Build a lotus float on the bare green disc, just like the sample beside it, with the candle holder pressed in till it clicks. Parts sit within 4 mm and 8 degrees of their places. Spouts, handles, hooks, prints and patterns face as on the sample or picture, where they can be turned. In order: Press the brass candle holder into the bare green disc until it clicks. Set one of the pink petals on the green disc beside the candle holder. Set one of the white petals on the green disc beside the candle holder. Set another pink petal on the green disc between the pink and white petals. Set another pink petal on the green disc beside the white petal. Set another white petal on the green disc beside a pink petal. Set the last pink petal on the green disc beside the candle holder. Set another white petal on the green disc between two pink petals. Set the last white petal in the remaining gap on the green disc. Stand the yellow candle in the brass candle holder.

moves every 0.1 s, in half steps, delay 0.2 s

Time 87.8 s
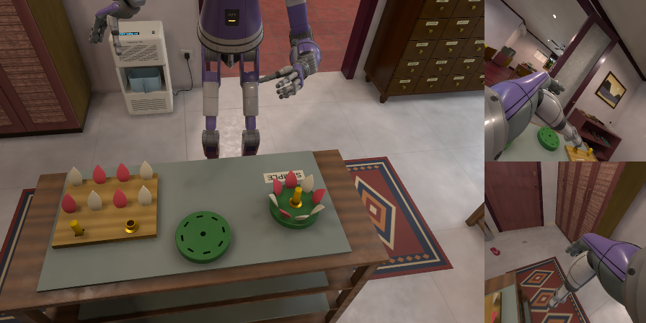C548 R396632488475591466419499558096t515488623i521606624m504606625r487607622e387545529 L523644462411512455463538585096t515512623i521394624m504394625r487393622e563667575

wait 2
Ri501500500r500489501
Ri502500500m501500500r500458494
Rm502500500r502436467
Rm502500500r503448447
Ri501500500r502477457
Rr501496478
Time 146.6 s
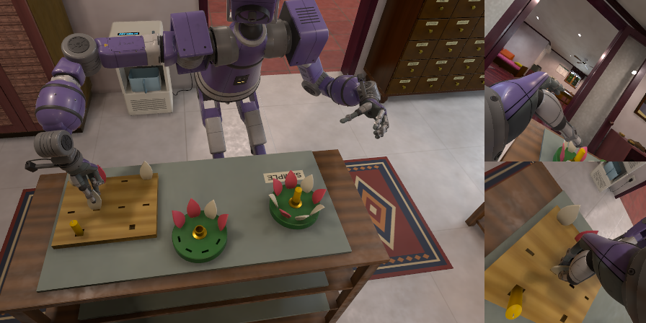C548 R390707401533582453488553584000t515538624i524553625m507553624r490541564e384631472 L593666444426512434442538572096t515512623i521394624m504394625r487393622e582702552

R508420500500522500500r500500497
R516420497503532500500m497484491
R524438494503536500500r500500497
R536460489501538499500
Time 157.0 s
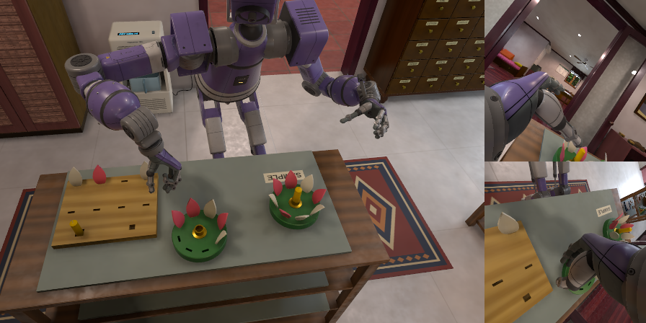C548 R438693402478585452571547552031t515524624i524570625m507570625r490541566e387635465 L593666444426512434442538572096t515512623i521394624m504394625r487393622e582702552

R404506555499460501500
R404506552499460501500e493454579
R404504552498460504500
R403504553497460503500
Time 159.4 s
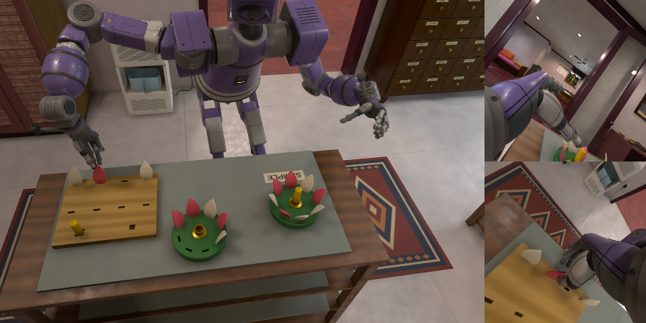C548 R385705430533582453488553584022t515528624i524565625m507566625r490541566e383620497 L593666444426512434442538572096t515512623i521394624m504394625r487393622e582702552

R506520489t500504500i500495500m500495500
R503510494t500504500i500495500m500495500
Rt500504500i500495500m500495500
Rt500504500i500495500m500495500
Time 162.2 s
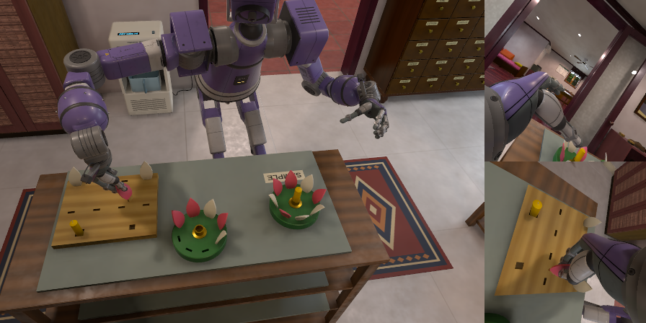C548 R418697398553584512416549524000t516539623i525553625m507553625r490542556e390640458 L593666444426512434442538572096t515512623i521394624m504394625r487393622e582702552

R577500427500462500500e564530415
R576500431499462501500e565518425
R571500435499462501500
R565502441500462503500
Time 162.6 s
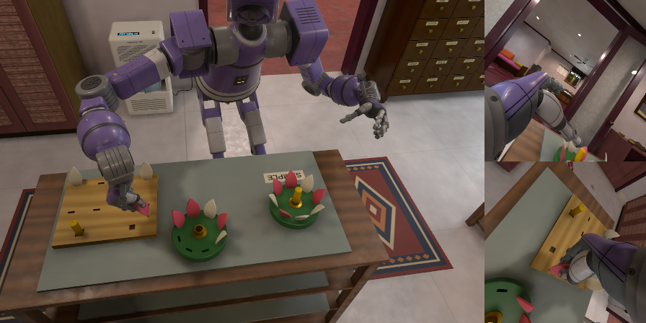C548 R434697383546585526412548499000t516539623i525553625m507553625r490542556e403647440 L593666444426512434442538572096t515512623i521394624m504394625r487393622e582702552

R562500444499460501500e565494447
R559500446497460503500e562488455
R553500452497460503500
R550500454499460501500
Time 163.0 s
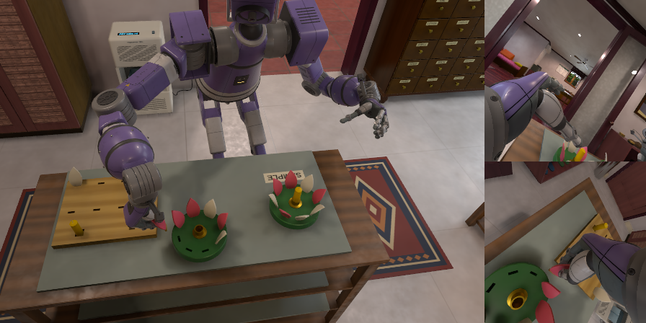C548 R447697372535585538415547474000t516539623i525553625m507553625r490542556e418647428 L593666444426512434442538572096t515512623i521394624m504394625r487393622e582702552

R546500458499460501500
R539500465497462503500
R535500471496462501500m498483489r500501500
R531500475499462501500
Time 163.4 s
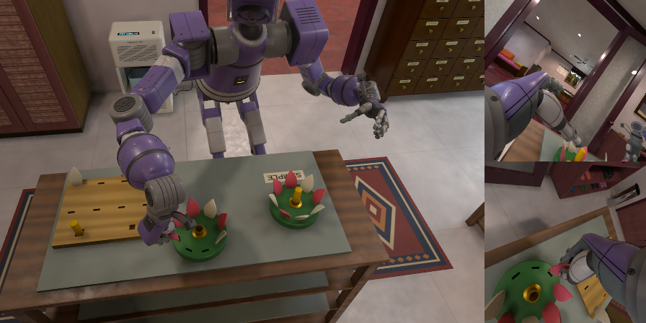C548 R457697363521586546426545450000t516539623i525553625m507553625r490542556e431646421 L593666444426512434442538572096t515512623i521394624m504394625r487393622e582702552

R527500479499460501500
R524500481497460500500
R518502487497462500500
R512508492499464501500
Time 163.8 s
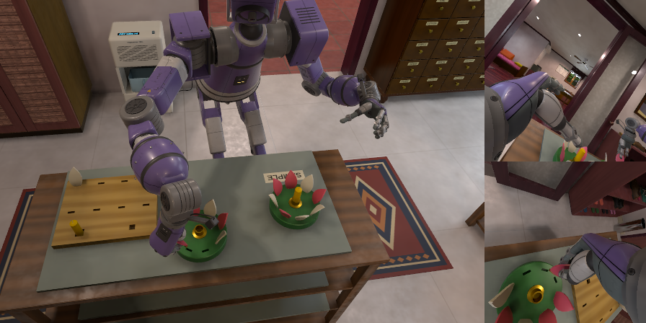C548 R462697359506587550444544430000t516539623i525553625m505553625r490543556e437645419 L593666444426512434442538572096t515512623i521394624m504394625r487393622e582702552

R509514495499468501500
R503518497499482501500
R500518500
R500512500499498499500
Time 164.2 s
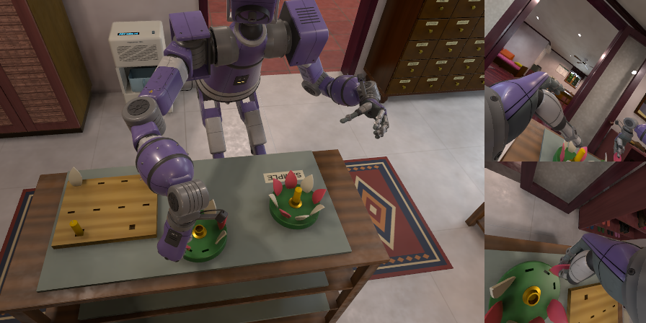C548 R463700357495587549460543419000t516539623i525553625m505553625r490543556e437646419 L593666444426512434442538572096t515512623i521394624m504394625r487393622e582702552

Rt504532484i494481490
R500500500500500500500
hold
R501500501
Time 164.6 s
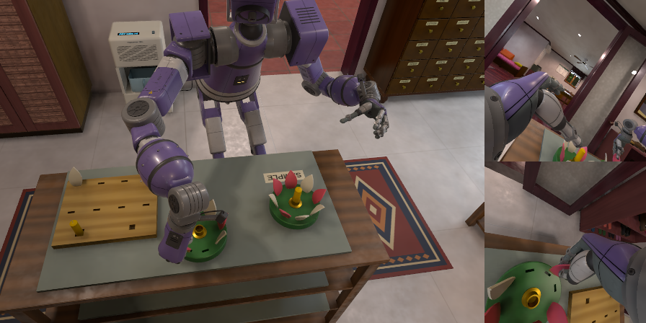C548 R463701357495587549461543419000t516539624i524553625m505553624r490543556e437646419 L593666444426512434442538572096t515512623i521394624m504394625r487393622e582702552

R504502507496498501500
R505506512493496504500
R505506514493498504500
R506506513494498503500
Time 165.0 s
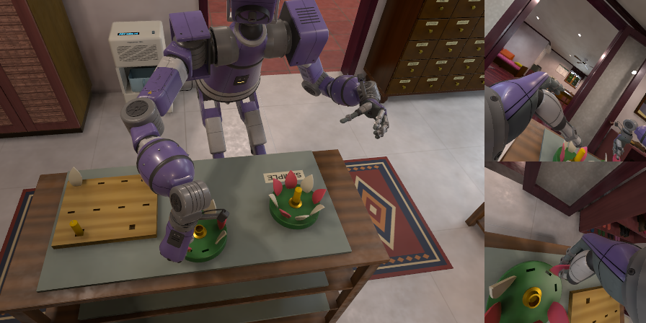C548 R464702358493588546461540417000t515539624i524553625m505553624r490543556e435647420 L593666444426512434442538572096t515512623i521394624m504394625r487393622e582702552

R504508507
R501510501
R500512500500500500500
R500516500
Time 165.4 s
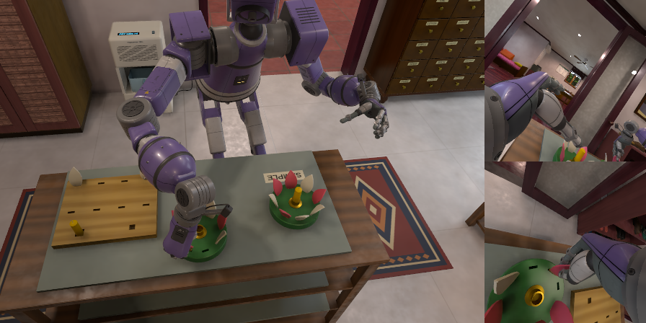C548 R465704360491590544462537416000t515539624i524553625m505553624r490543556e433648420 L593666444426512434442538572096t515512623i521394624m504394625r487393622e582702552

R501516501
R501516501
hold
hold
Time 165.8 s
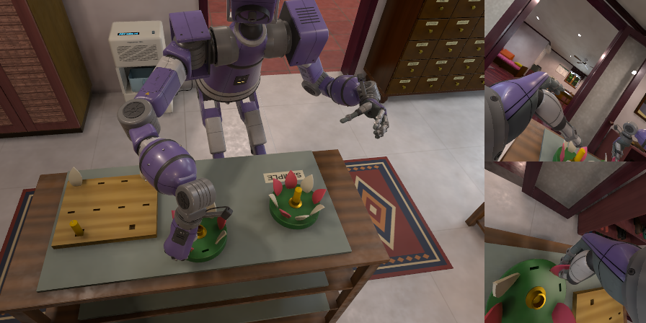C548 R465706360491590543462537415000t515539624i524552625m505553624r490543556e433649420 L593666444426512434442538572096t515512623i521394624m504394625r487393622e582702552

hold
R501516504
R501524504
R501520504
hold
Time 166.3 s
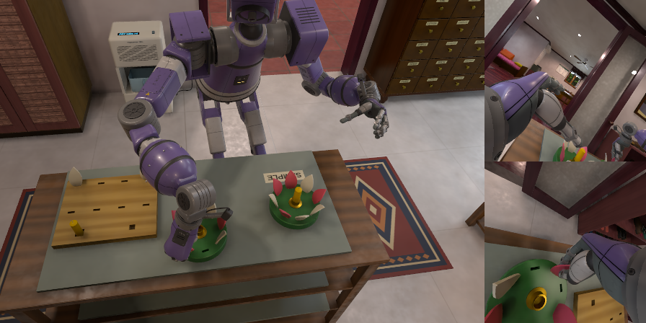C548 R465708360491590543462537415000t515539624i524552625m505553624r490543556e433650421 L593666444426512434442538572096t515512623i521394624m504394625r487393622e582702552

hold
R500506503t502518493i497490496m500492496
R500498500t501500500i500499500m500499500
R500488497t500499500i500501500m500501500
R502476493t500499500i500501500m500501500
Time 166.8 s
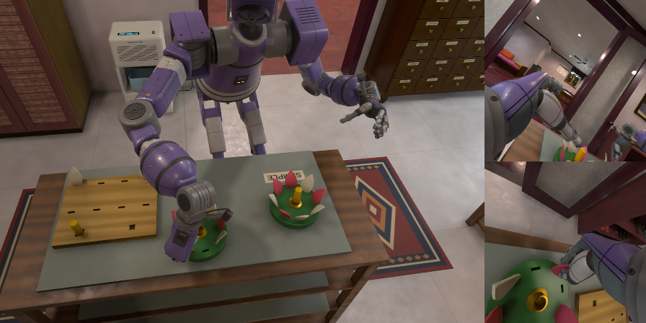C548 R465708360491590543462537415000t515538624i524553625m506553624r490543556e433649420 L593666444426512434442538572096t515512623i521394624m504394625r487393622e582702552

R504452483t499499499i500502499m500502499
R505434479500502500500t500498499i500502499m500502499
R504432480500510500500t500492500i501510500m500508499r500498504
R501446486500520500500t500488500i500515500m500514500r500497506
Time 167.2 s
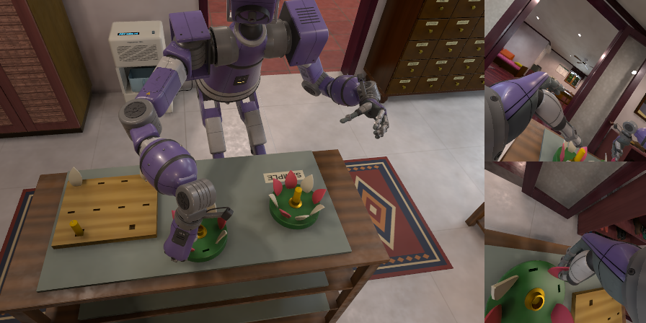C548 R465701358491590543462537416005t515536624i524556625m506556625r490543556e436645419 L593666444426512434442538572096t515512623i521394624m504394625r487393622e582702552

R496472496501530499500t500490501i500512501m500512501r500497507
R490490507503536500500i499506500r500499506
R487498515503538500500m501502501
R486500521503538497500t500499500
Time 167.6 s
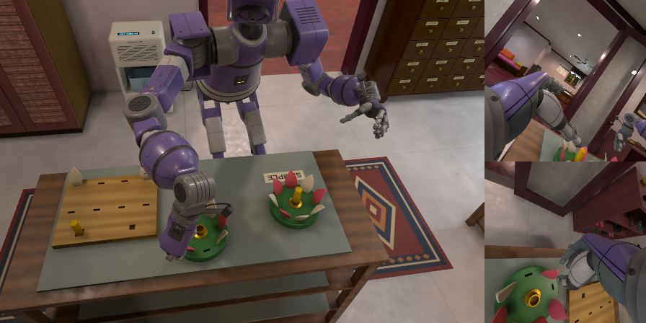C548 R466691356500589545448538424029t515525624i524569625m506569625r490540562e439642418 L593666444426512434442538572096t515512623i521394624m504394625r487393622e582702552

R482502527503540497500r500500501
R479502533501540499500r500500501
R477502537501540499500e460496512
R474502540503540497500e454488518
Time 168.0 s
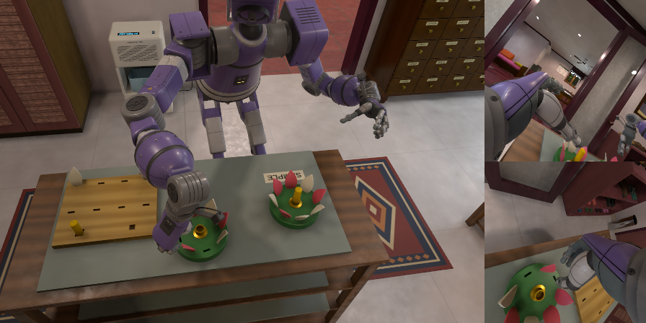C548 R463691361514589544429540442031t515524624i524569625m507570625r490540565e434643419 L593666444426512434442538572096t515512623i521394624m504394625r487393622e582702552

R471502545503540497500e445484526
R469502552502538496500e442484526
R468504556502538496500e437494535
R464504562503540497500e437498538
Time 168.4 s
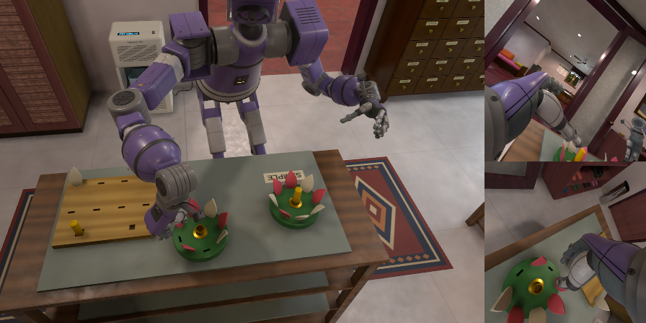C548 R458692370528588539416542466031t515524624i524570625m507570625r490540566e423640424 L593666444426512434442538572096t515512623i521394624m504394625r487393622e582702552

R463504566503540497500
R460504569502540496500
R457504574500538497500
R455506579500538497500
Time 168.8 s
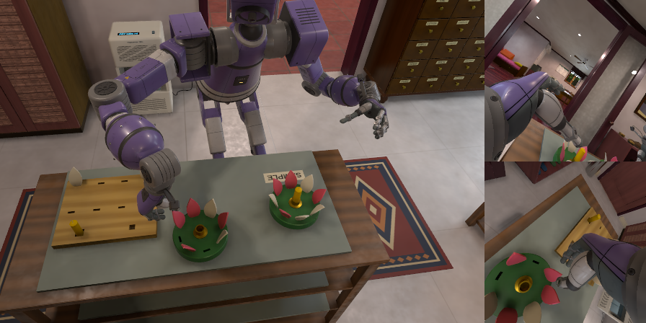C548 R450693383540587529410544492031t515524624i524570625m507570625r490540566e408640434 L593666444426512434442538572096t515512623i521394624m504394625r487393622e582703552

R454504583502540496500
R452504584502540496500
R455504581500538497500
R457504577500538497500
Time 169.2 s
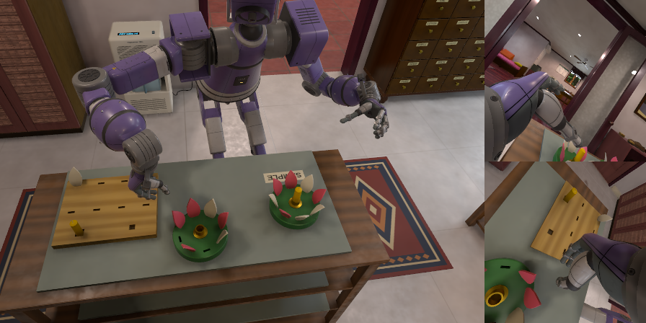C548 R441694400549586516413546518031t515524624i524570625m507570625r490540566e394639450 L593666444426512434442538572096t515512623i521394624m504394625r487393622e582703552

R460504574500538497500
R461504570500540497500
R466504563500540497500
R467504559500538497500
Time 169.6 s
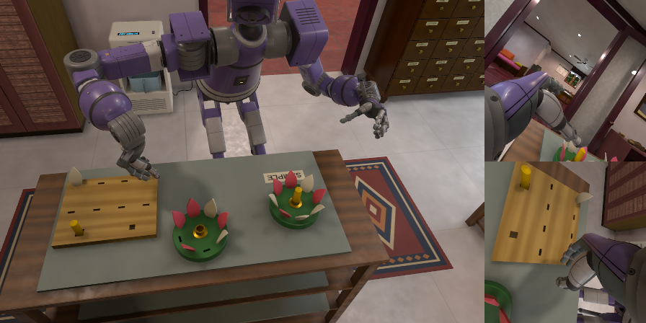C548 R432694416553585500423548542031t515524624i524570625m507570625r490540566e385636469 L593666444426512434442538572096t515512623i521394624m504394625r487393622e582703552

R472504555500538497500
R475502550499538499500
R477502546499540499500
R480502540499538499500
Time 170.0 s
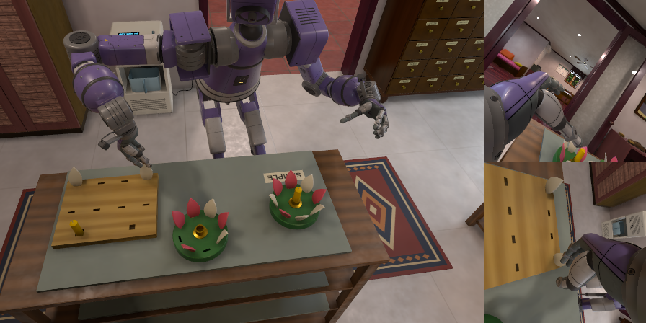C548 R425695428552584484439550562031t515524624i524570625m507570625r490540566e382631486 L593666444426512434442538572096t515512623i521394624m504394625r487393622e582703552

R483502535497538497500e501490561
R487502531497538497500e503496554
R489502526499540499500e503496551
R490504522499538499500
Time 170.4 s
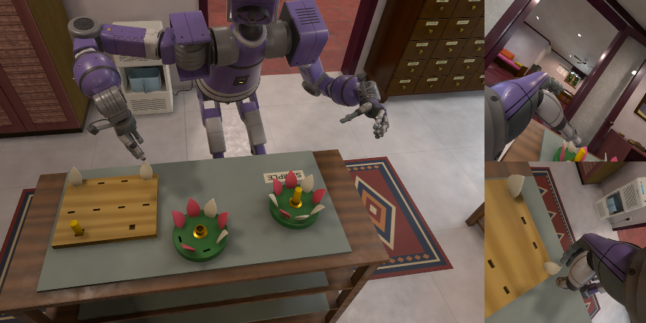C548 R421696435546583467460552576031t515524624i524570625m507570625r490540566e382629499 L593666444426512434442538572096t515512623i521394624m504394625r487393622e582702552

R496510514499536499500
R503518506499530499500
R504522499500520500500
R503520494500510500500
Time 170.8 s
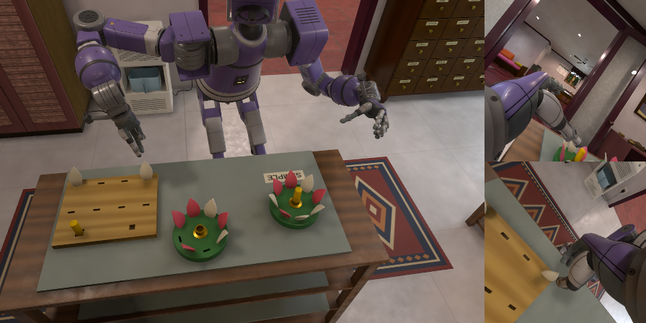C548 R419697439536582455483553583031t515524624i524570625m507570625r490540566e383627506 L593666444426512434442538572096t515512623i521394624m504394625r487393622e582702552

R503512494
R501504499
hold
R500500500
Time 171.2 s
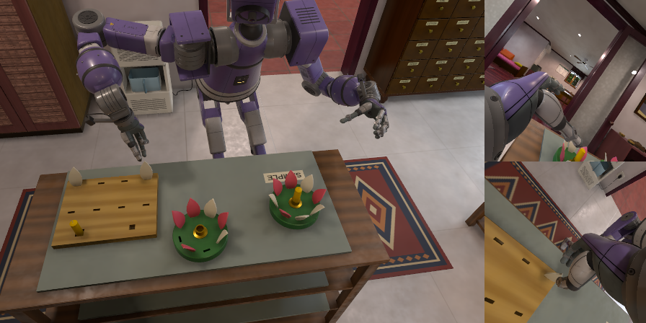C548 R420701438533582453489553584031t515524624i524570625m507570625r490540566e383627504 L593666444426512434442538572096t515512623i521394624m504394625r487393622e582702552

R501502499t500502500i500498500m500497500
R505514490t500504500i500496500m500495500
R509528483499500501500t500504500m500495500
R512534481t500504500i500496500m500495500e496516466
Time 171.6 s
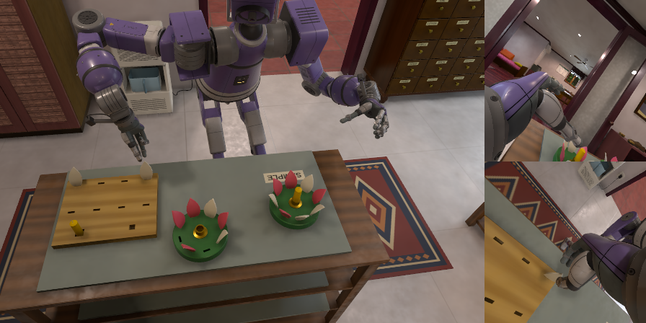C548 R420701438533582453488553584029t515525624i524569625m507569625r490540566e382628503 L593666444426512434442538572096t515512623i521394624m504394625r487393622e582702552

R512532481t500504500i500496500m500495500
R511526485i500496500m500495500
R509520489t500504500i500496500m500495500
R505510493t500504500i500496500m500494500
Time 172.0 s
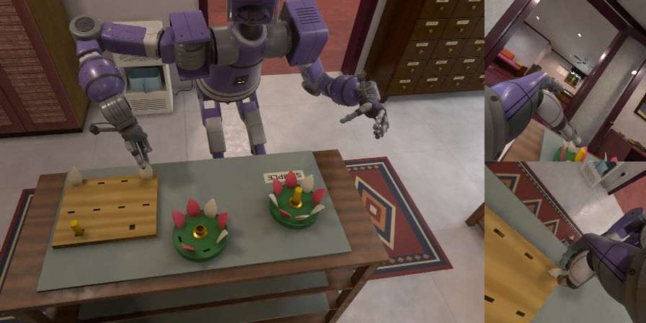C548 R423708434533582452488554584018t515530624i524563625m507562625r490540566e382630496 L593666444426512434442538572096t515512623i521394624m504394625r487393622e582702552

Rt500504500i500496500m500494500
Rt500504500i500495500m500494500
Rt500504500i500495500m500494500
Rt500504500i500495500
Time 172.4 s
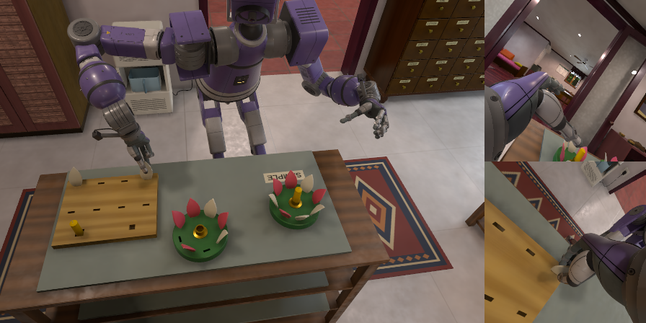C548 R423710432533582452488554583008t515534624i524559625m507555626r490540566e382630494 L593666444426512434442538572096t515512623i521394624m504394625r487393622e582702552

R500498500t500499500i500495500m500499499
R500490500t500507498i499498499m499495498
R500476500t502521492i498492496m498489494r500500498
R499450499500494500500t504534484i497487493m498483490r500500497
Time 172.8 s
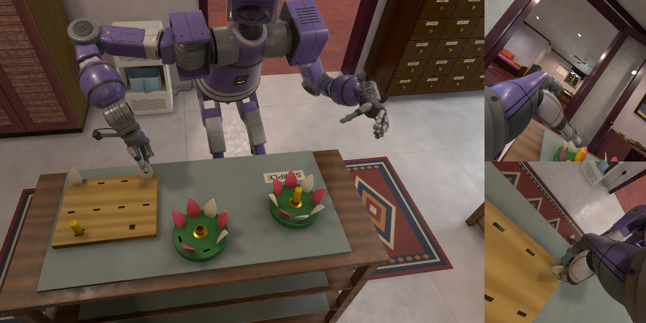C548 R423709432533582452488554584004t515534625i524553626m507553626r490540566e382630495 L593666444426512434442538572096t515512623i521394624m504394625r487393622e582702552

R499430499501484499500t505536481i496484492m498481488
R502420493503474500500r500500497e499504501
R504420486503464500500r500500497e498512483
R507438475503460500500t504534482e499506460
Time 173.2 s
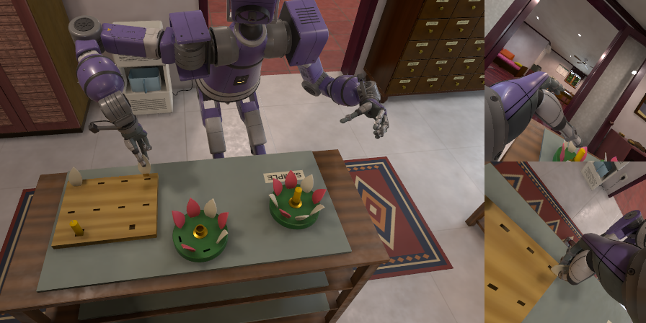C548 R423698432536582455482553583000t516538624i524553625m506551625r490540563e382630497 L593666444426512434442538572096t515512623i521394624m504394625r487393622e582702552

R511462468501460501500r500500497e501506445
R516482458501460501500
R519494450501460501500
R525500442503460503500t503534482r500501498
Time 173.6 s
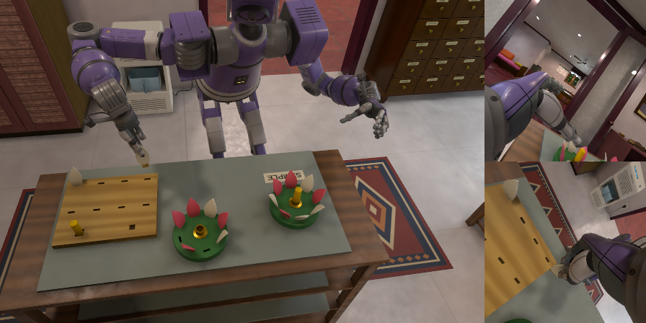C548 R426686427547583469459552575000t516538624i523553625m507551625r490540559e382632487 L593666444426512434442538572096t515512623i521394624m504394625r487393622e582702552

R527500435501462501500
R532502425501460501500
R535500420501460501500r500501499
R541500409500460503500
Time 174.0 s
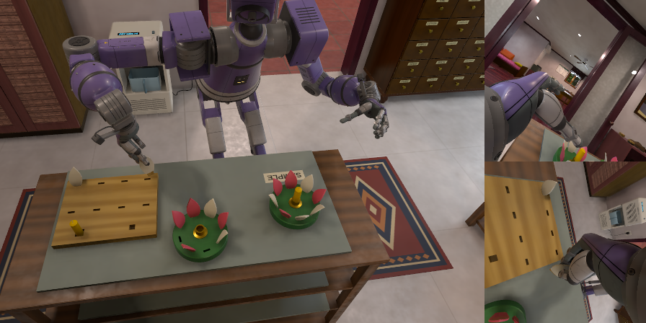C548 R431686415553584485438550561000t516538624i523553625m507551625r490541557e386635468 L593666444426512434442538572096t515512623i521394624m504394625r487393622e582702552

R543500404500462503500
R543500407500462503500r499501499e563512403
R540500410500460503500
R537498418498460504500
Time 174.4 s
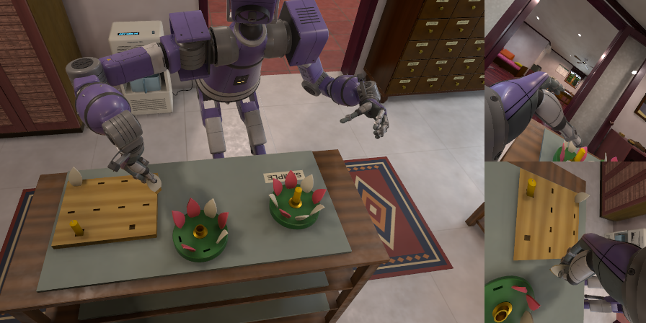C548 R440686397554584502422548541000t516538624i523553625m507551625r490542557e397639446 L593666444426512434442538572096t515512623i521394624m504394625r487393622e582702552

R533500427498460504500
R530502435498460504500e561480445
R525502442497462503500e552472459
R519498453497462503500e546480467
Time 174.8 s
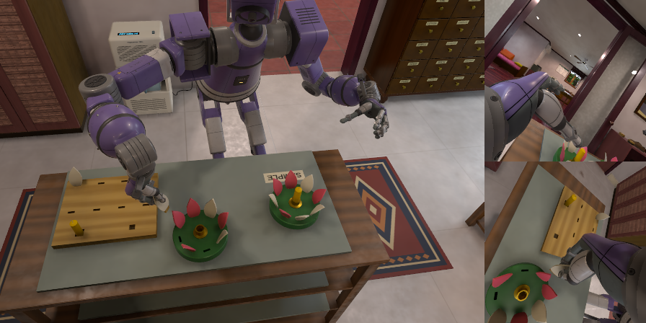C548 R448686381549585519413546516000t516538624i523553625m507551625r489543556e412638431 L593666444426512434442538572096t515512623i521394624m504394625r487393622e582702552

R516502461497460503500
R513516469497460503500
R512532478498462504500
R508554488500466503500
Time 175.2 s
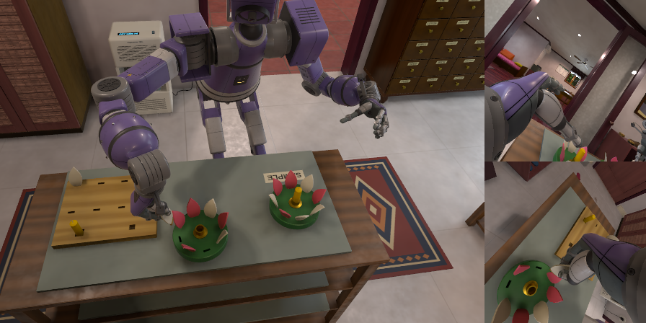C548 R452687371540586531411545490000t516538624i523553625m507551625r489543556e420636425 L593666444426512434442538572096t515512623i521394624m504394625r487393622e582702552

R503564494499474501500
R500556497497486500500
R500536500
R500516500
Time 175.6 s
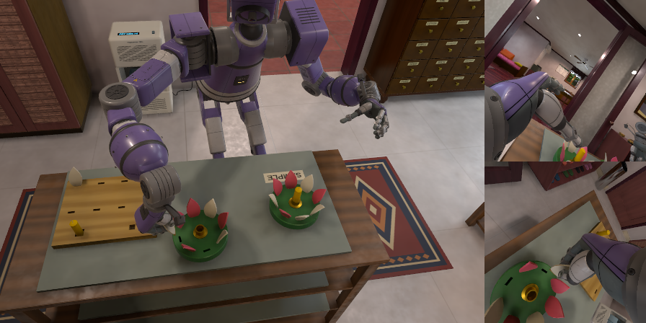C548 R453698369531587539415543470000t516538624i523553625m507551625r489543556e422640424 L593666444426512434442538572096t515512623i521394624m504394625r487393622e582702552

R500504500t502533482
hold
hold
R507504502496492498500
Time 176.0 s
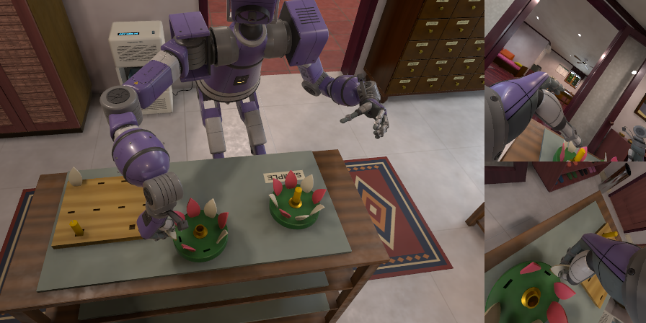C548 R453701369531587538415543469000t516538624i523553625m507551625r489543556e422641424 L593666444426512434442538572096t515512623i521394624m504394625r487393622e582702552

R513506502494484497500
R514506504493482495500
R511506503493484495500
R506508503
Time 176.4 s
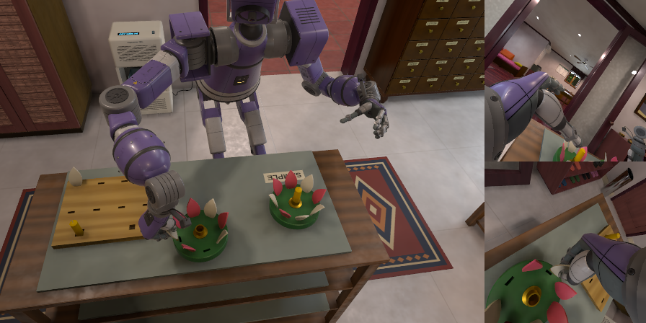C548 R454702370529588538419544462000t515538623i523553625m507551625r489543556e421642425 L593666444426512434442538572096t515512623i521394624m504394625r487393622e582702552

R500510500
R501514499
R503516500
R501514501
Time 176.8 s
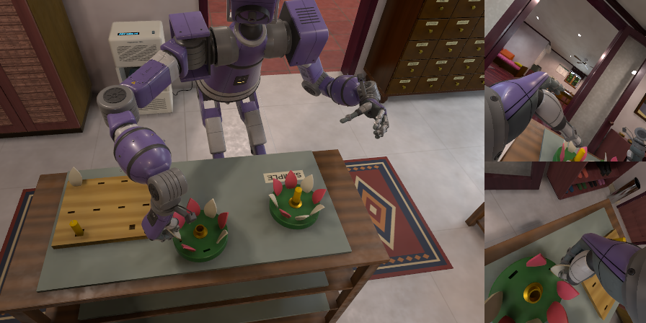C548 R455704370528588538422544456000t515538623i523553625m507551625r489543556e420643426 L593666444426512434442538572096t515512623i521394624m504394625r487393622e582702552

R500514500
R501512499
hold
R501504501
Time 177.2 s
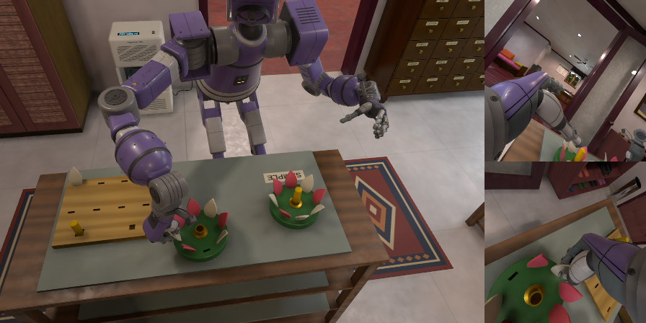C548 R455707370528588538422544456000t515538623i523553625m507551625r489543556e420643426 L593666444426512434442538572096t515512623i521394624m504394625r487393622e582702552

hold
R501504501
R503512500
R504520502
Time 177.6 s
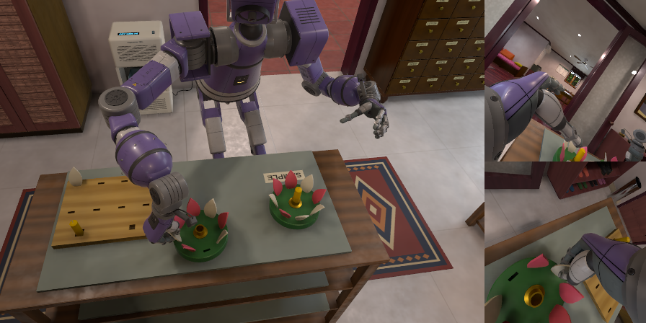C548 R456707370528588538422544456000t515538623i523553625m507551625r489543556e420643426 L593666444426512434442538572096t515512623i521394624m504394625r487393622e582702552

R504518502
hold
hold
R501506501t501526488i498489495m498486492
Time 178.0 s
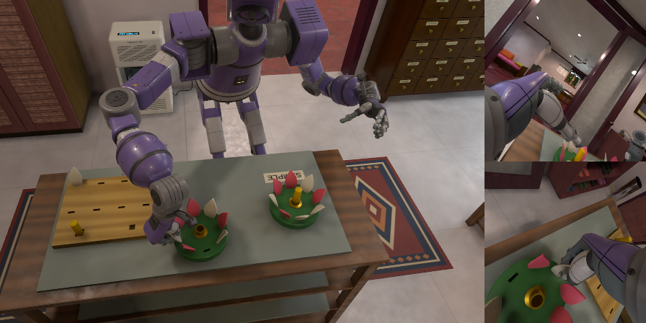C548 R456708370529588537422544456000t515538623i523553624m507551625r489543556e421644426 L593666444426512434442538572096t515512623i521394624m504394625r487393622e582702552

R500498500t500509497i499496499m499495498
R497488497t500499500i500501500m500501500
R495476494t500499500i500501500
R489452485t500499499i500501499m500501499
R484432482500504500500t500498499i500502499m500501499
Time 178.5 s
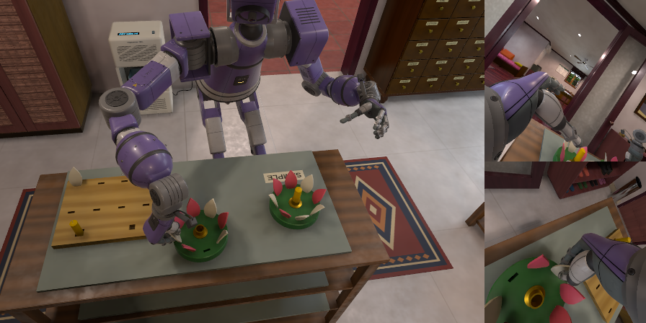C548 R455706369528588538422544456003t515536624i523555625m507553626r489543556e421643426 L593666444426512434442538572096t515512623i521394624m504394625r487393622e582702552

R481432485501514499500t500494500i500505500m500506499r500499502
R478446493501524499500t500489501i500512500m500515499r500499505
R473472506501532499500t500489501i500513501m500515500r501497506
R464488519501538499500t500493501r501498507
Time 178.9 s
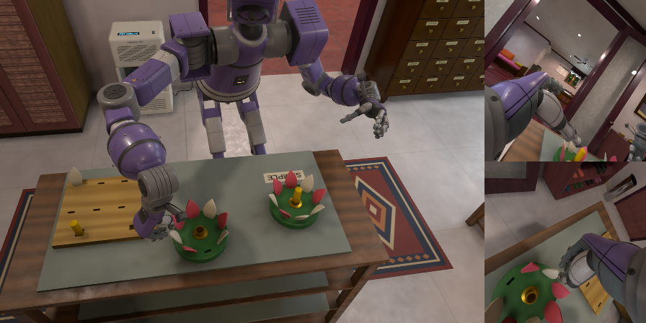C548 R451693366533588535418545464015t515531623i523560625m507560625r489542558e421638425 L593666444426512434442538572096t515512623i521394624m504394625r487393622e582702552

R454500533503538500500
R446502541503538497500i501501500r500500504
R434504552503540497500e438494548
R424504559503540497500
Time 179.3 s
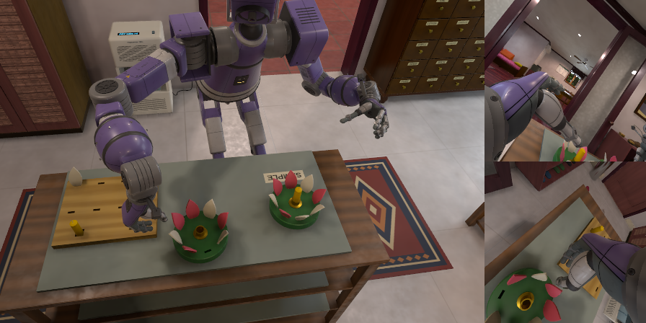C548 R442692372542587525412546489031t515523624i523570625m507570625r490540565e412638431 L593666444426512434442538572096t515512623i521394624m504394625r487393622e582702552

R416504565501540499500
R413506568501540499500
R413506568503540497500
R415504567502538496500
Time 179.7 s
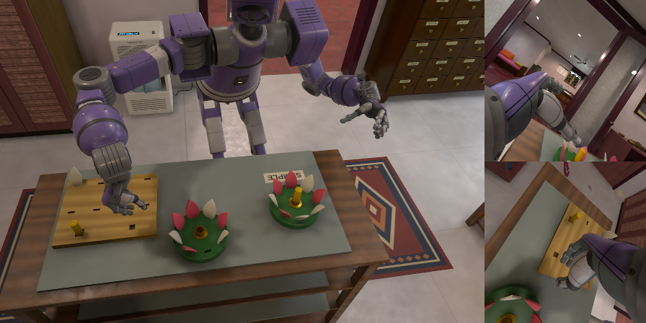C548 R425693385549586512413547516031t515523624i524570625m507570625r490540566e398638445 L593666444426512434442538572096t515512623i521394624m504394625r487393622e582702552

R413504568500538497500
R415504567500538497500
R413506568503540497500
R413506568503540497500
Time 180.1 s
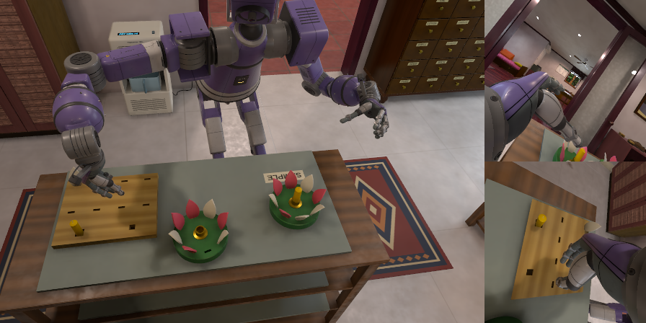C548 R407693398553585497423549540031t515523624i524570625m507570625r490540566e387637463 L593666444426512434442538572096t515512623i521394624m504394625r487393622e582702552

R416506565500538497500
R415504567499540499500e484494577
R415504567499540499500e488502570
R417504567500538497500
